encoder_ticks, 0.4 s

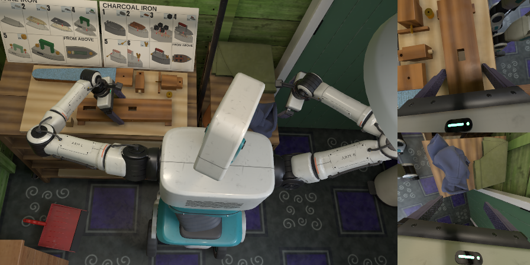R joints -4 129 18 133 -71 62 -21, 387 -301 273, 34 -6 -94, 90 -29 34, 128. L joints 52 77 -65 101 -81 71 -69, 407 357 46, 2 -34 -94, -100 -6 0, 113. Torso joints 370. Base. Camera -305 151 1425, 41 -9 -91, 3 -99 11
2004,3518,2255,3558,1242,2755,1810,128,2639,2929,1305,3196,1124,2855,1267,113,370,0,0,2048

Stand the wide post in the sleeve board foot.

2004,3518,2256,3557,1243,2756,1810,128,2643,2929,1308,3194,1128,2867,1253,114,370,0,0,2048
